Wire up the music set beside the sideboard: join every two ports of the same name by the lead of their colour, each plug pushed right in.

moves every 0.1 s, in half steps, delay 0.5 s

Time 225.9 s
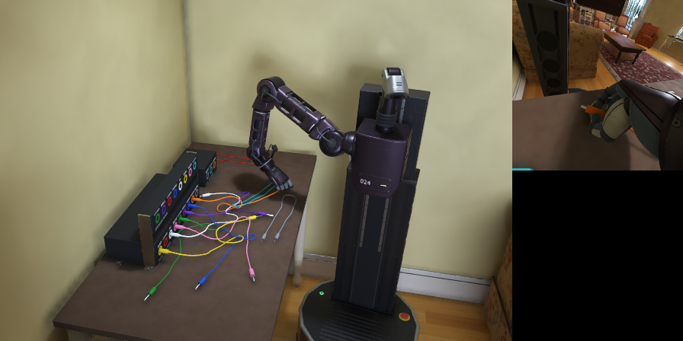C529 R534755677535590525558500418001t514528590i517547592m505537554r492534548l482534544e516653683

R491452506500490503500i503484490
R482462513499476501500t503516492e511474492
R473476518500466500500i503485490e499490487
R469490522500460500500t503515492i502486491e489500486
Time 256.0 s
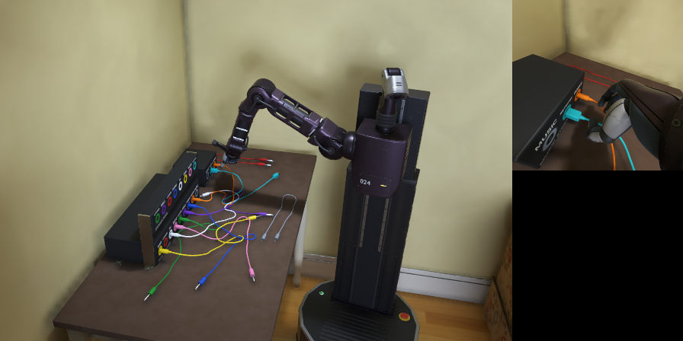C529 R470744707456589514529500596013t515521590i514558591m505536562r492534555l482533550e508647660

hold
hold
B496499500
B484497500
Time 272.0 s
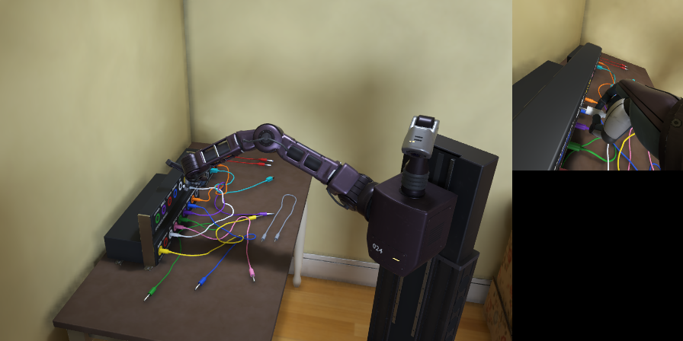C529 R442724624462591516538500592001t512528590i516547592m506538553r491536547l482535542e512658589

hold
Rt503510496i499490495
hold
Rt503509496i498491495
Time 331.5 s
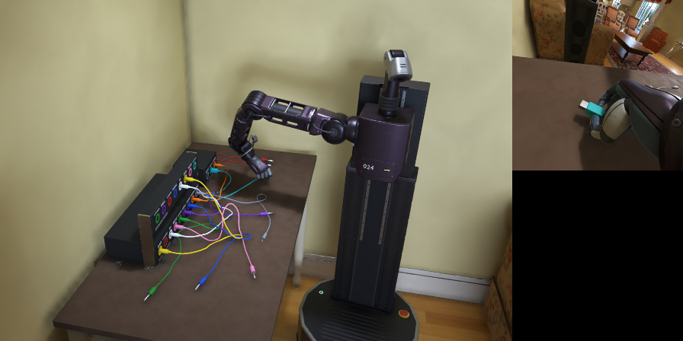C529 R513757704527593524565500424005t514526590i515551591m505536556r492533550l482533546e502664674

hold
R500486497500498500500t501506498i501494497
R499462496501496499500t501508497i501492496r500501499l500501499
R493446490501488499500m500500499
R486450480499476499500t501509497i502491496
R478464472499466499500
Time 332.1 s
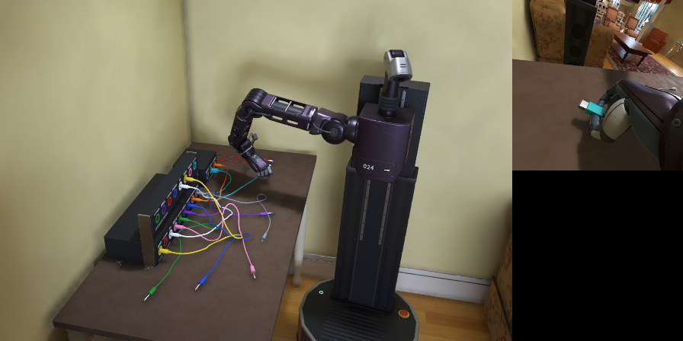C529 R513755704527593524565500424005t514526590i515551591m505537554r492535548l482534544e502663674

R470474467500460500500t501509496
R470480467500458500500t501511495i501489494
R472482466500458500500t501513494i501487493
R472482466500458500500t502515492i503485491
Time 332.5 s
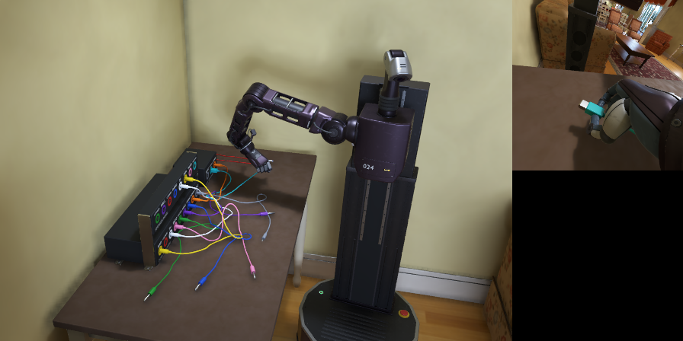C529 R512749703526593525569500428005t515526590i515550591m505537553r492536547l482535543e503657674

R472482466500458500500t502517491i502484489
R475484466500458500500t502518490i500483488m500501500
R476484467500458500500t503517491i503484489
R475484466500458500500t503519489i504482488
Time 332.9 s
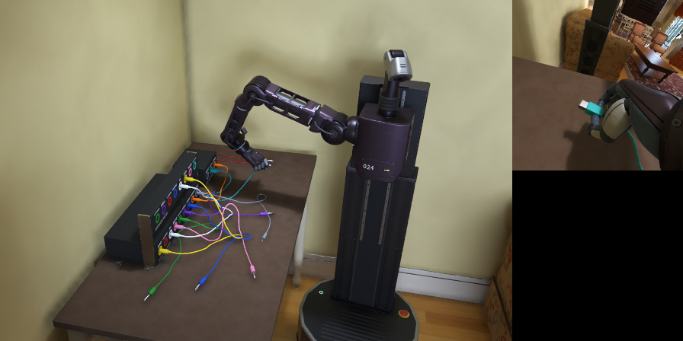C529 R506744697519593531586500449005t515526590i515550592m505537553r492536547l482535543e504649670

R475482466500458500500t503520488i504482487
R475484466500458500500
R476482467500458500500t502518490i504484489
R476484467500458500500t501520488i504482487
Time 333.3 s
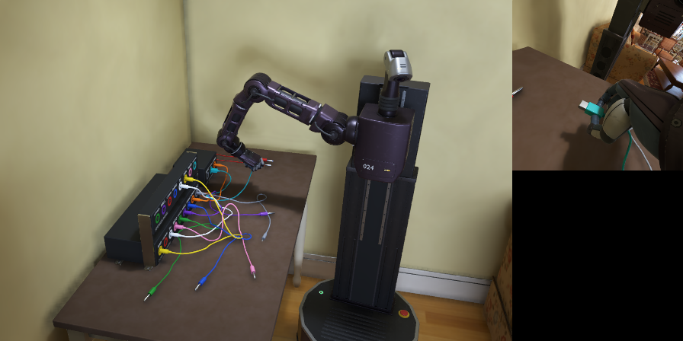C529 R500740691509593535597500476005t514526591i516550592m505538553r492536547l482535543e504645665

R476482467500458500500t501518490i504484489
R476484467499458501500t501515492i503486491m500500499e504486484
R475484469499458501500t501514493i503487492
R475484469500458500500t500512494i502489494r500501499
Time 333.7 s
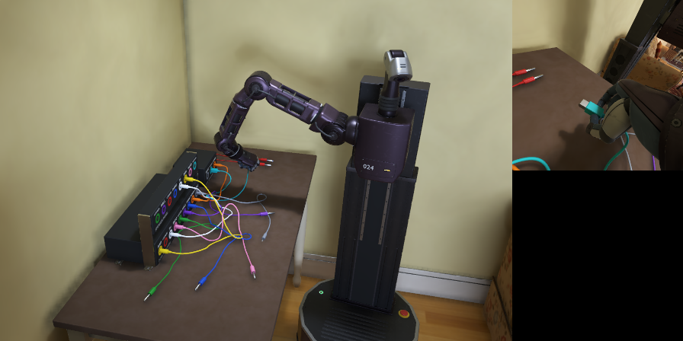C529 R495737685499593536600499504005t516526591i515550592m505538553r492536547l482535543e504641660

R475482469501458501500t500509495i502492495
R475482469501458501500
R473484467500458500500i502491495
R472484469500458500500
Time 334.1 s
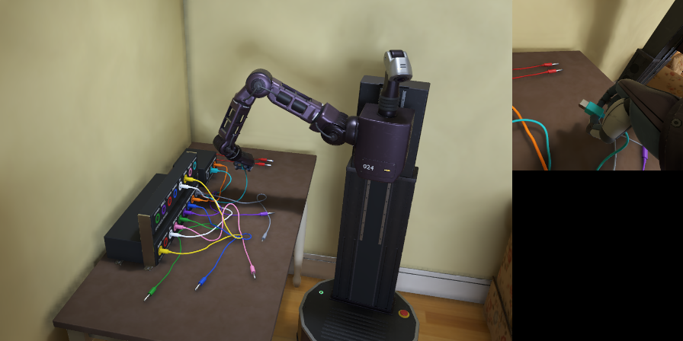C529 R489734678489593534595500533005t516526591i515550592m505538552r492536547l482535543e505637656

R469484472500458500500
R468482470500458500500
R468482470500458500500
R465482470499458501500
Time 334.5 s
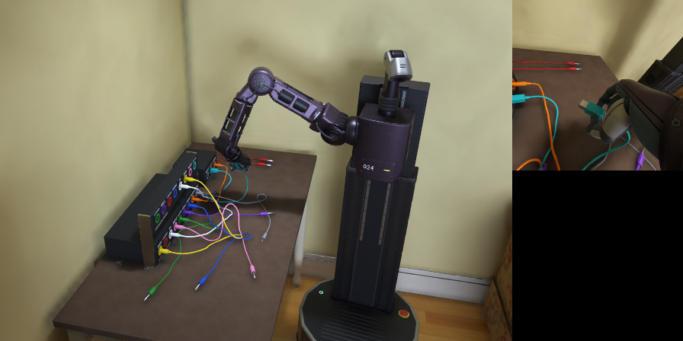C529 R484731672479593530582500558005t515526590i516550592m505538552r492537546l482535543e506634652

R463484472499458501500
R462484473500458500500
R459484476500460500500
R451488484500466500500
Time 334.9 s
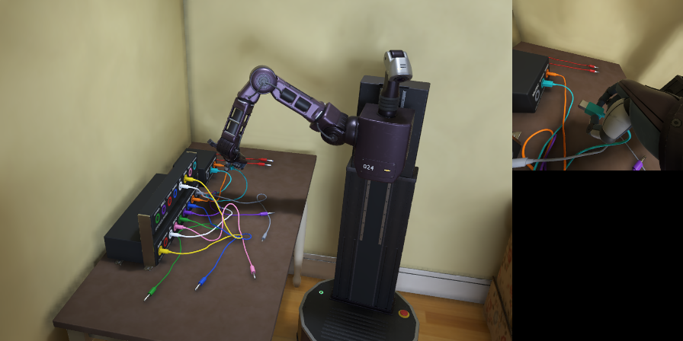C529 R477728666472593523562499579005t515526590i516550592m505538552r492537546l482535543e507631648

R439494493499476501500
R435498502500486503500
R442500507t500510495i501490494m500500501
R459502507500498500500t500509496i501491495
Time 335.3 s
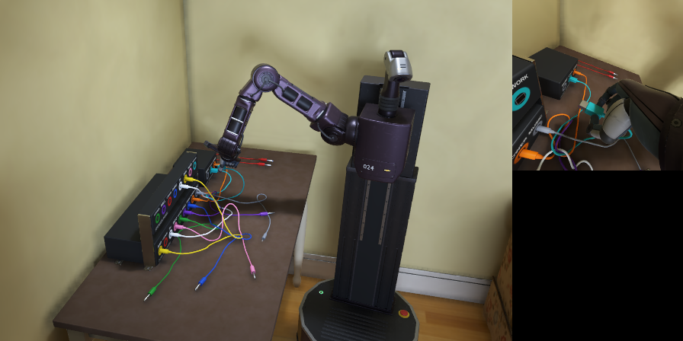C529 R469725661467593514537500593005t515526590i516550592m505538552r492537546l482535543e509629645

R482500504
Rt501509496
R503498500
hold
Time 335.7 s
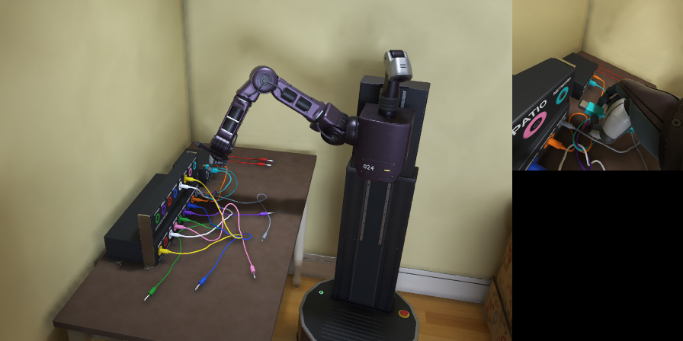C529 R457724660465593508523500597005t515526590i516550592m505538552r492537546l482535543e508631646

hold
hold
hold
R500498500501500499500
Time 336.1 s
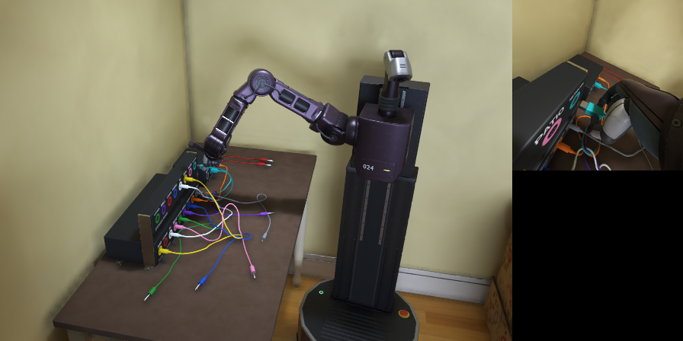C529 R454724660465593508523500597005t515526590i515550592m505538553r492537546l482535543e506634647

R496498501503502497500
R491498503504504496500
R489498503503504494500
R489498503
R489498503501500501500
R493500501501500510500
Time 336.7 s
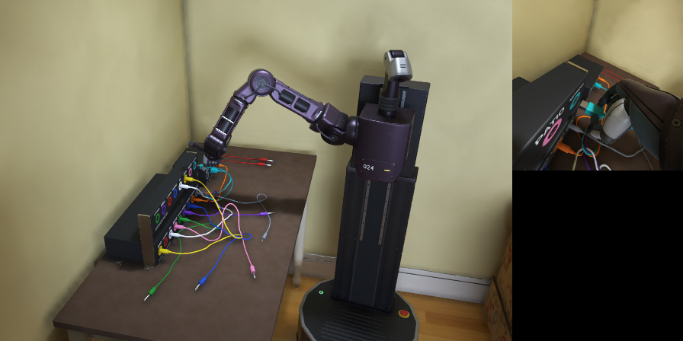C529 R453724661466594509523499597005t515526590i515550592m505538553r492537546l482535543e506634647

R497500500504500518500
R500500500506500523500t501511495i502489494
R499498499506498523500t501510495i502490494m500500499
R500498500504498516500t501511495i502489494
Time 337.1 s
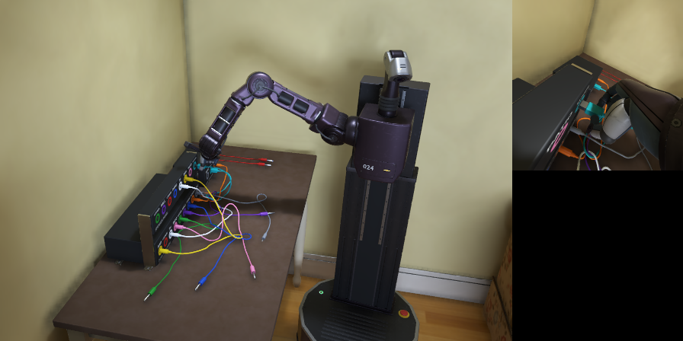C529 R451724661469594511525497597005t515526590i515550592m505538553r492537546l482535543e504636648

Rt502513494i503487493
R501500499t502516492i503485491
R501500499t502515493
Rt501510496i502490495
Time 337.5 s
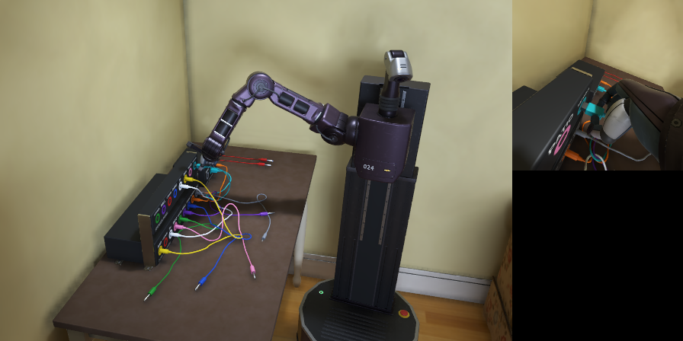C529 R450724662458590513525497597005t514526590i515550592m505538553r492537546l482535543e505636645

hold
hold
Ri502489494
hold
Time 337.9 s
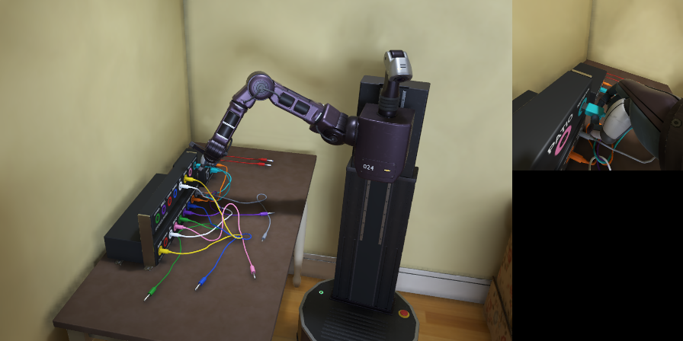C529 R449724662453587514524497597005t514526590i515550592m505538552r492537546l482535543e505635643

hold
R501498499500502500500t501513494i502487492m500500501
R500496494500506500500i502486492
R497496494500508500500t502513493
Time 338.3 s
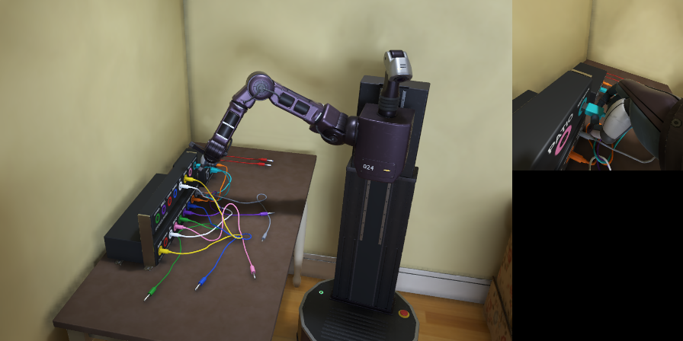C529 R449724662454587514524497597005t514526591i515550592m505538552r492537546l482535543e505635643

R494496494500506500500t502516491i501483489
R492496497500506500500t503518489i502481487
R487498499500506500500t503521487i503479484
R486498500500506500500t504523485i506477482
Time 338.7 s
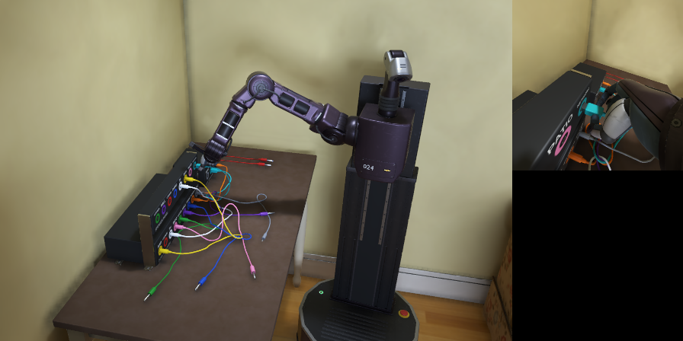C529 R450724662454587515525497597005t514527590i517551592m505538552r492537546l482535543e505635643

R486498500500506500500t504526482i506475479
R486498500501506501500t505527481i507474478
R482500501501506501500
R482500501500506500500
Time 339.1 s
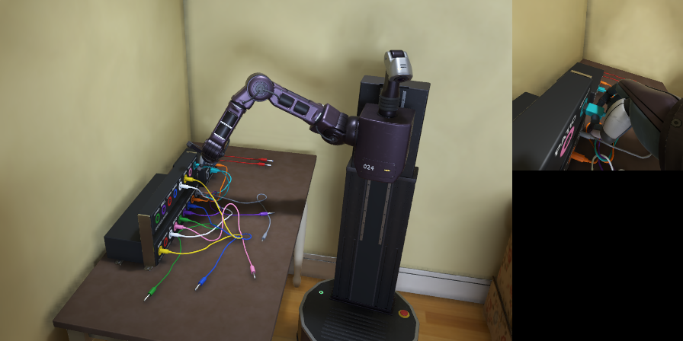C529 R449724661455588517530497595005t514527591i515551593m505538553r492537546l482535543e504637643

R483498500499506501500
R484498499499508501500
R483498497501510501500
R483498497
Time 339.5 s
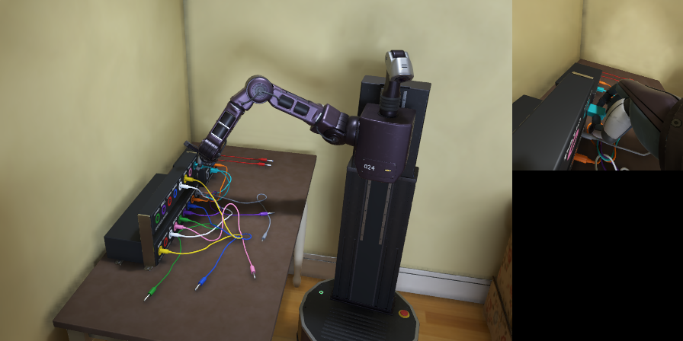C529 R447724662456588519534497594004t512528590i515552593m505538553r492537546l482535543e503639644

R486496500500496500500
R487496501499486501500
R489498503499482501500
R490500501
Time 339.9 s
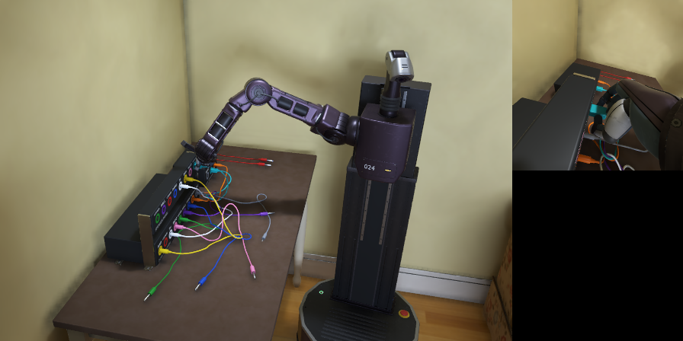C529 R446724662457588521540497592003t509530590i514553593m505538553r492537546l482535543e502641644

R493500499501496501500
R494500497
hold
hold
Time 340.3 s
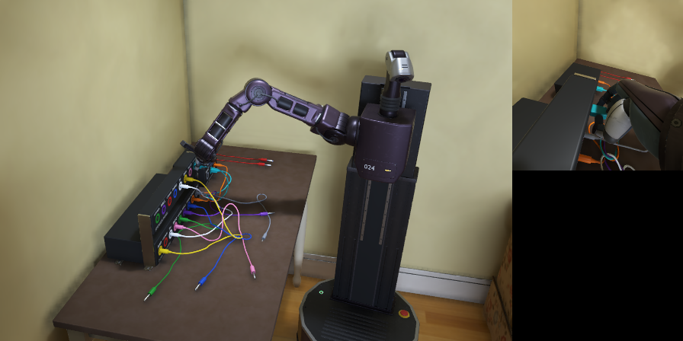C529 R446724662456588520537497593003t509530590i514553593m505538553r492537546l482535543e502641644

hold
hold
R501498499t509523483r500500501
R507498499t508516490i505478485m500499502l500500501
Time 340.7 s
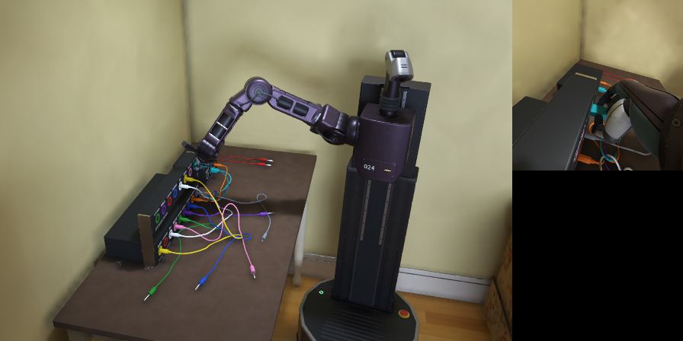C529 R446724662455587520535497594003t509530590i514553593m505538553r492537546l482535543e502640644

Rt506503498i502493495m500499503r500498505l501498505
Rt504492500i499504498m500500506r500498505l500499505
Rt504491501i499506498m500499507l500499503
R506494497t502491501i498506499m500499506l500500501
R511482497t501496501r500500502l500500501e507486493
R518464496t500499500i500500501
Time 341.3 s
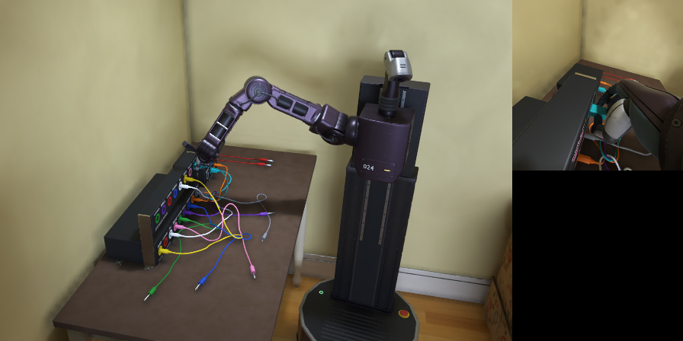C529 R446724662455587519535497594003t510529590i515553593m505538554r492536547l482535543e503639644

R541454490499500499500t500501500i500499500l500500501
R567458485i500499500r500500502l500500501
R591472481497500500500e537444506
R603488477497502500500e531458528
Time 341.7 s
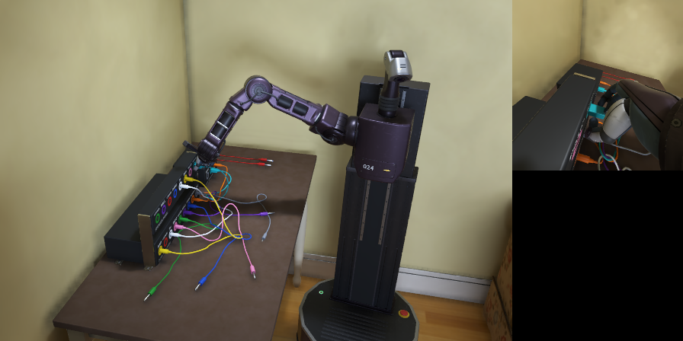C529 R447723661455587519534497594014t514520591i514559591m505536562r492534552l482534548e503639644

R608506475r500499501l501499501e520476537
R605522475499500499500
R601536477499500499500
R598548476
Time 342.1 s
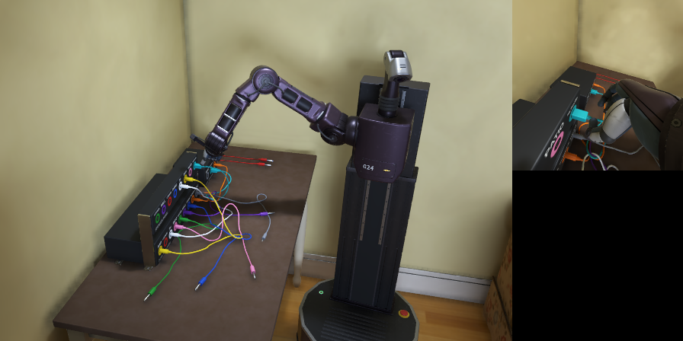C529 R456716659455588518534498594014t514521591i514558591m505536562r492534554l481534549e508630642

R595556476
R593560478
R589558479
R584554482
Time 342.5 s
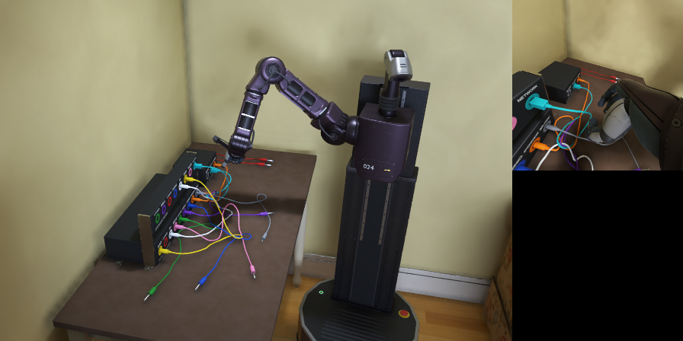C529 R476717655455588517534499594013t514521591i514558591m505536562r492534556l482533550e513623646

R568542483e472548472
R548530489e485532467
R527516493e494514475
Re499504490
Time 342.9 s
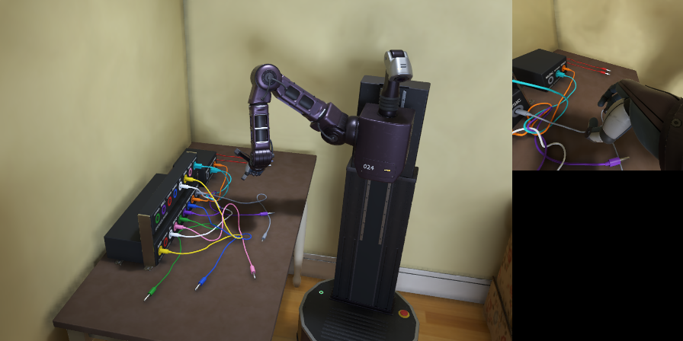C529 R494728651455588517534499594013t514521591i514558591m505536562r492533556l482533550e509628642

hold
hold
hold
hold
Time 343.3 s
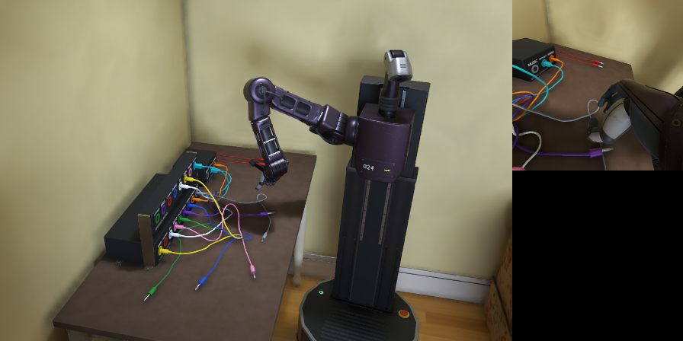C529 R506736648456588517535499594013t514521591i514558591m505536562r492533556l482533550e504637635

B504501500
B515502500
B531504500
R500500492 B546506501
B555507501
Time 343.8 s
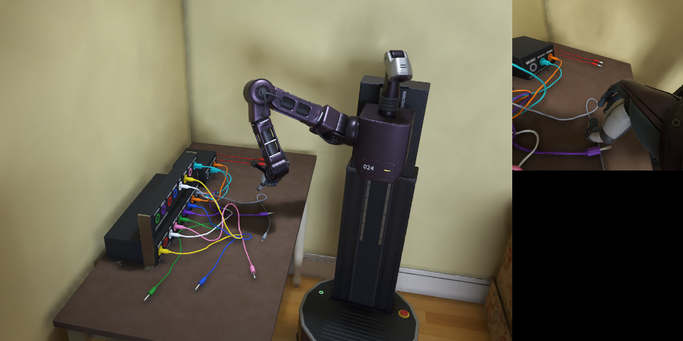C529 R506736648456588517535499594013t514521591i514558591m505536562r492533556l482533550e504638634

R500500494500500500500 B557508501
B551507500
R504498504 B541506500
B526503500
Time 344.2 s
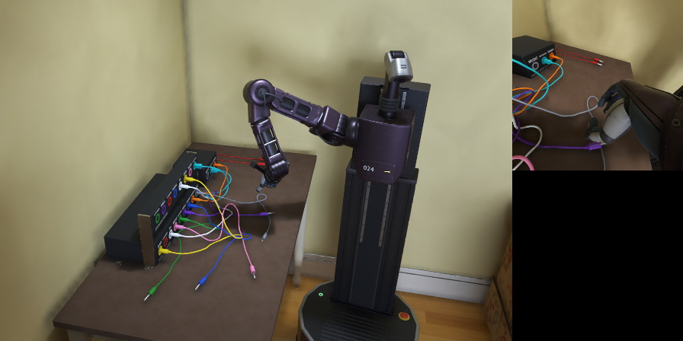C529 R505736643456588516535500594013t514521591i514558591m505536562r492533556l482533550e502638628

hold
hold
hold
hold
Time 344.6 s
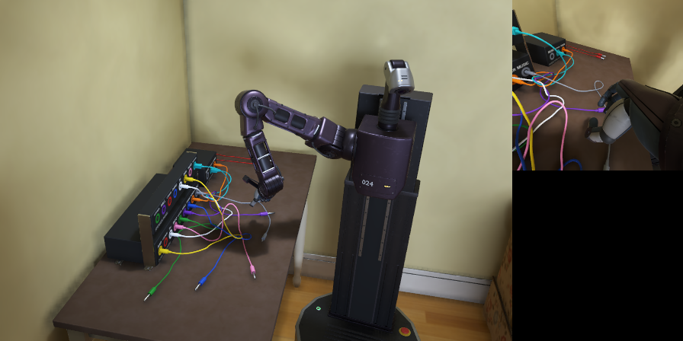C529 R499736619456588517534499594013t514521591i514558591m505536562r492533556l482533550e497638606

hold
hold
hold
hold
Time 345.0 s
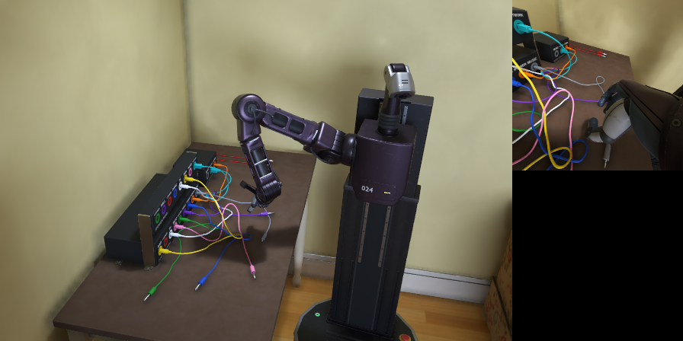C529 R498736613456588516534500594013t514521591i514558591m505536562r492533556l482533550e496638600

R503500503500508500500
R501500504500518500500
R501500507500528500500
R501500510500536500500
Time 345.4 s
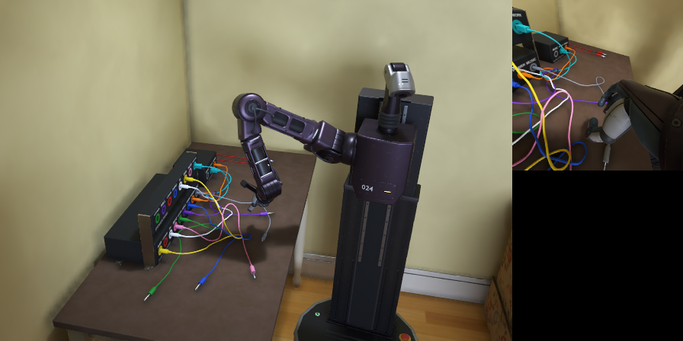C529 R498736613456588516534500594013t514521591i514558591m505536562r492533556l482533550e496638600

R503502511499540499500
R500502511499540499500
R500502511500540500500
R501500513500542500500
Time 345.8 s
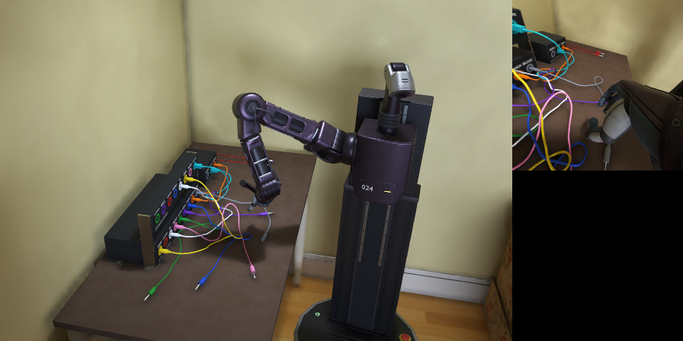C529 R498736614457588519539500592013t514521591i514558591m505536562r492533556l482533550e496638601

R501500513500542500500
R501502513500540500500
R500502511500540500500
R500500511500540500500
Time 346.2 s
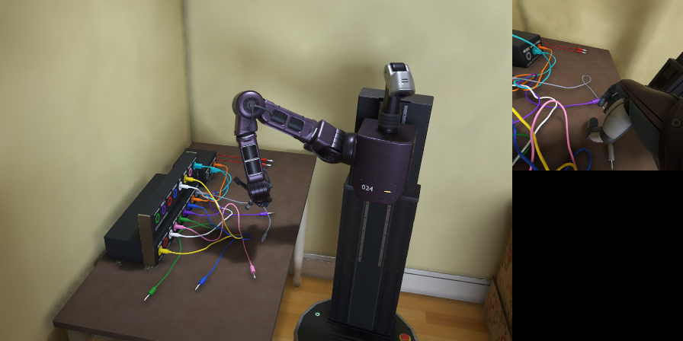C529 R498737616463589528561500579013t514521591i514558591m505536562r492533556l482533550e495638606

R501500513499542499500
R501502513500540500500
R501502513500540500500
R500500511500540500500
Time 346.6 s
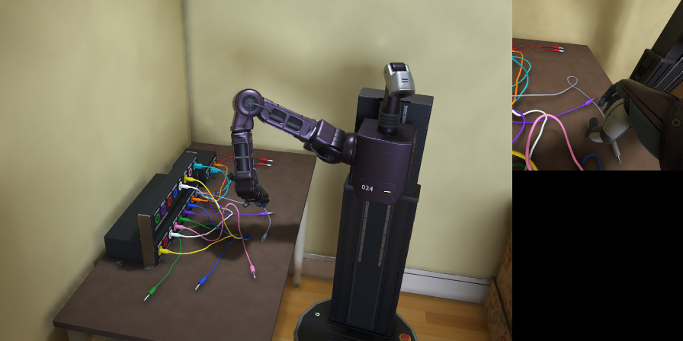C529 R498737619473589537580500559013t514521591i514558591m505536562r492533556l482533550e495639611

R500500511499540501500
R500500511499542501500
R501502513500542500500
R500502514500540500500
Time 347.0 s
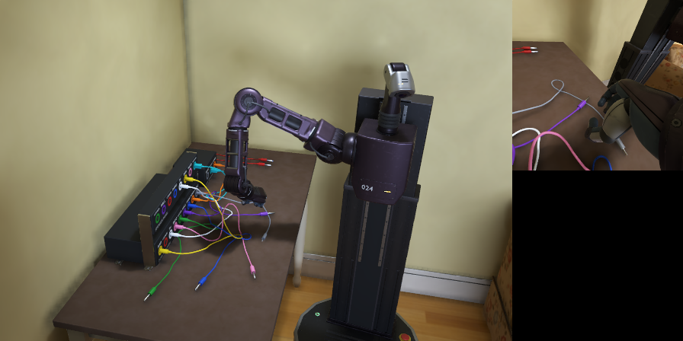C529 R499737622484589543594500535013t514521591i514558591m505536562r492533556l482533550e495640616

R500502514500540500500
R501500513499540501500
R501500513500540500500
R500500514500540500500
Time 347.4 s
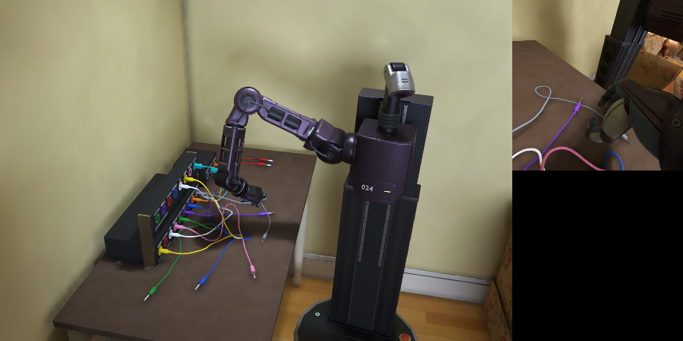C529 R499738624496589545600500508013t514521591i514558591m505536562r492533556l482533550e495640621

R500502511500540500500
R499502513499542501500
R501502513499542501500
R501500513499540501500
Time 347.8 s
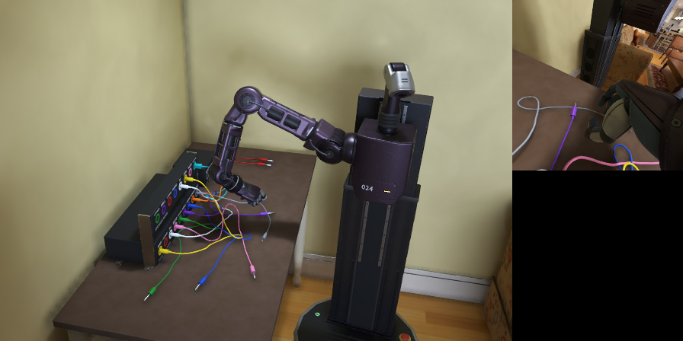C529 R499738627509589544598500480013t514521591i514558591m505536562r492533556l482533550e496641625

R501500513500540500500
R500500514500540500500
R500502514500542500500
R500502514500540500500
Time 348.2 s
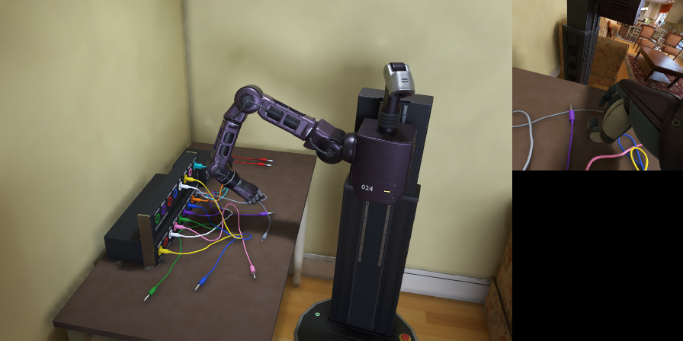C529 R499738629520590539589500454013t514521591i514558591m505536562r492533556l482533550e497642629

R501502513500540500500
R501500513500540503500
R501500513500540503500
R500500514500540503500
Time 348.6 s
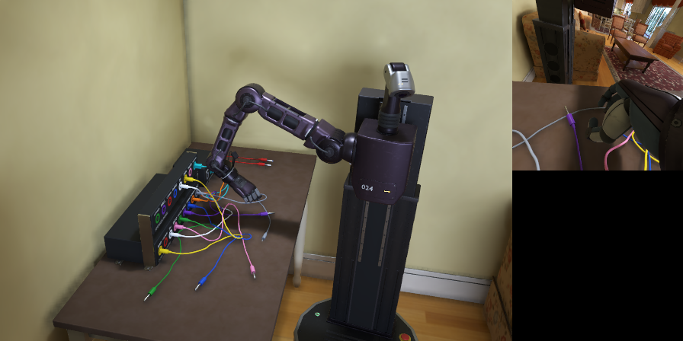C529 R499739632530590532573500431013t514521591i514558591m505536562r492533556l482533550e498642632

R500504514500542500500
R500508514500542500500
R501518513500540500500
R503528511500536500500
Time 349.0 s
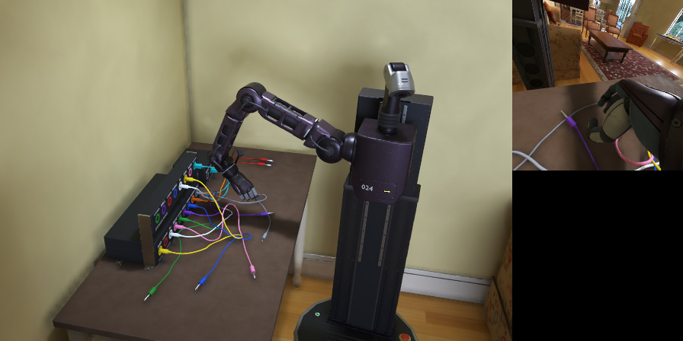C529 R499739635537590522551500414013t514521591i514558591m505536562r492533556l482533550e499643636

R503538506500524500500
R501542501
R501530499
hold
